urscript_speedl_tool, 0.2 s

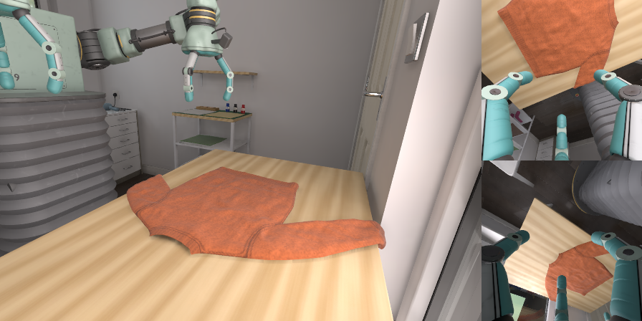R -338 20 369, 0 100 0, 32 0 95, 106, tips 0 -64 147, 52 30 147, -52 30 147. L -93 40 627, 0 100 0, -32 0 -95, 105, tips 0 64 147, 51 -30 147, -51 -30 147. Base. Camera 1050, 1 32 95, 100 -5 0

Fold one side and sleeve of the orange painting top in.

speedl(in_tool([-0.015, 0.080, 0.031, 0.00, 0.00, -0.36]), a=5) # right
rq_move(98) # right
set_thumb([0.000, 0.026, 0.000]) # right
set_index([-0.030, -0.018, 0.000]) # right
set_middle([0.030, -0.018, 0.000]) # right
speedl(in_tool([-0.002, -0.056, 0.021, 0.00, 0.00, -0.34]), a=5) # left
rq_move(99) # left
set_thumb([0.000, -0.029, 0.000]) # left
set_index([-0.033, 0.018, 0.000]) # left
set_middle([0.033, 0.018, 0.000]) # left
set_base([0.000, 0.000, 0.00])
